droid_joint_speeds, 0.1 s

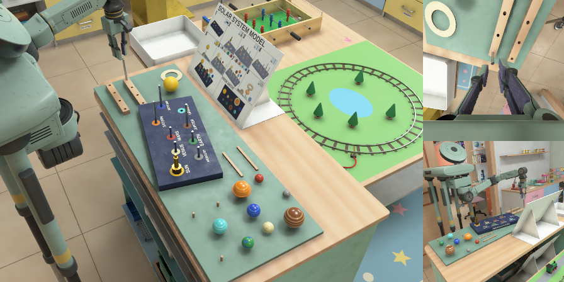R joints -83 105 80 82 76 102 84, 652 367 154, 0 0 -100, -100 -8 0, 21. Torso joints 580. Base. Camera -17 -914 1029, 48 55 -69, 75 -66 0

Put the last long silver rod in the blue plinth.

[0.03, -0.11, 0.09, 0.04, 0.09, -0.11, -0.03, 0.83, -0.001, 0.000, 0.000, 0.00]
